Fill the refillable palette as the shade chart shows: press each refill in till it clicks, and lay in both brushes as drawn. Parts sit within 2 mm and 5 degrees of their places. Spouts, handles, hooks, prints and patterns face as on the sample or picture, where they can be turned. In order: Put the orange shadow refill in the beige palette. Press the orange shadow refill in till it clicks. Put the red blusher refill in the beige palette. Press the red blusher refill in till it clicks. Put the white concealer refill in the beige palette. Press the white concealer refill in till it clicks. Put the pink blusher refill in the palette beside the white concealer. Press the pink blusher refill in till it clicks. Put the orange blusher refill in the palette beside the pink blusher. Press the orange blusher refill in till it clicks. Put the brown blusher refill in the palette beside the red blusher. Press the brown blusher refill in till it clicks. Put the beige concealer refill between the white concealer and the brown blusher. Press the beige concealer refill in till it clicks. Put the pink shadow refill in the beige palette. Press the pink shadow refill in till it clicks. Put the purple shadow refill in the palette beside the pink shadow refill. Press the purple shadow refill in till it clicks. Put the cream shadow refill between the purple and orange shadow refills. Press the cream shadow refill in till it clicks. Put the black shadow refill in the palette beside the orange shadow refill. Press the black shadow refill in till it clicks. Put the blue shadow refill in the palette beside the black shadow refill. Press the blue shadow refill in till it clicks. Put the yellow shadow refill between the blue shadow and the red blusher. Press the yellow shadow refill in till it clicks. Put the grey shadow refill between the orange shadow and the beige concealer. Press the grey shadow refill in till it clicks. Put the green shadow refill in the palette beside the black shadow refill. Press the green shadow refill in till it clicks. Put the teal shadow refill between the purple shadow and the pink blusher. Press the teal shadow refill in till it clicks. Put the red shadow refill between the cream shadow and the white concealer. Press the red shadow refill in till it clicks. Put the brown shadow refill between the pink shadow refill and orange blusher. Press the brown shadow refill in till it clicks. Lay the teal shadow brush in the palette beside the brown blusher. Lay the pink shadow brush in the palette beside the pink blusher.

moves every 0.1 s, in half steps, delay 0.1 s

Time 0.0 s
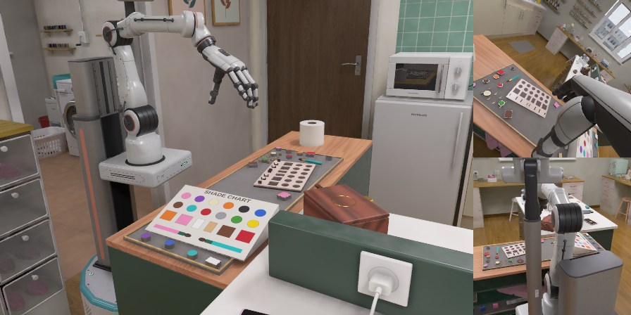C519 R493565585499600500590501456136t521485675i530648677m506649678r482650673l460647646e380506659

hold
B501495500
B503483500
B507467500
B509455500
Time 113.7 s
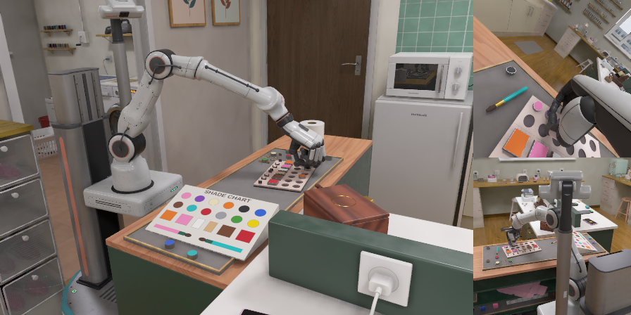C519 R560631581501600501593500463000t524556652i527572654m509562596r486558585l470558577e431532607

R495498502t501501500i500501500m500500501r500500501l501499501
R494486504t500491503i498512502m500498505r500501505l501498505
R490482513500502500500t500485502i498515501m500500510r500499505l500499504
R484482525498504499500t500485501i498516501l500499503
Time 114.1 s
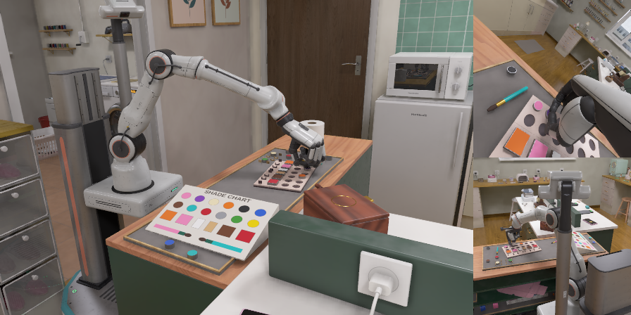C519 R559630581499600501593501463000t525555654i527576655m509561596r486558585l470557577e431532607

R471490548498506499500i499510501m500502505r500500503l500500502
R461496568500508500500m500501503r500500503l500500502
R455498581499510502500i499502500r500500503l500500502
R453498586499510502500r500500503l500500502
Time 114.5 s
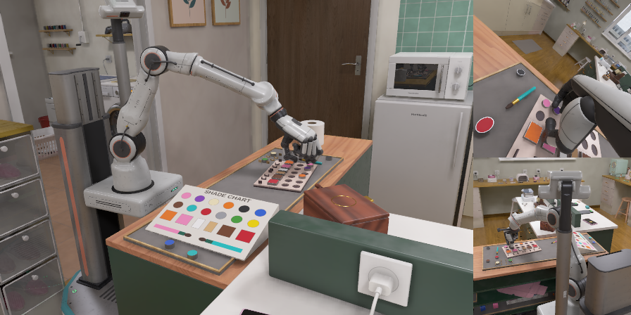C519 R554628591500600500591500459015t524541655i525592657m509562604r486558590l469556581e424528611

R452498588500510500500r500500503l501500502
R452498588502510501500l501500502
R452500588501510503500l501499501
R452500588501510503500l500499501
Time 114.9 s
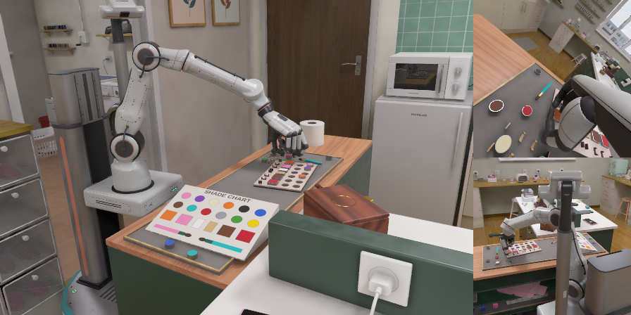C519 R544628610501600500588499452016t524540655i524593656m509562605r486557593l470556584e416525617

R454500582501510503500
R458500575501510503500
R466504557
R478504536503504504500
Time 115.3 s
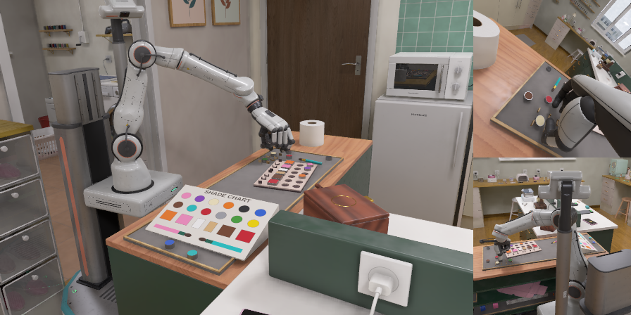C519 R533628630500600499583499444016t524540655i524593656m509562605r486557594l469555584e410523621

R491502515
R496500503502500501500
hold
hold
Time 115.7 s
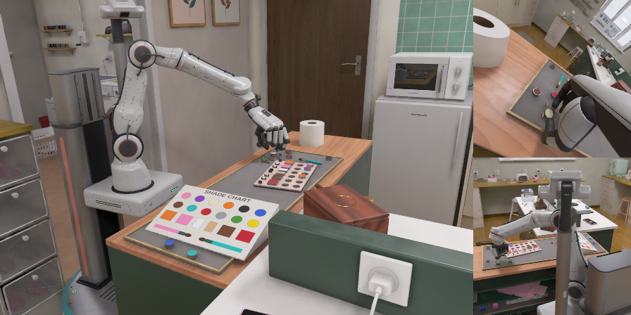C519 R532629633499600500582500443016t524540655i524593656m509562605r486557594l469555584e410523622

R501506498
R504516497
R504522495
R504520495
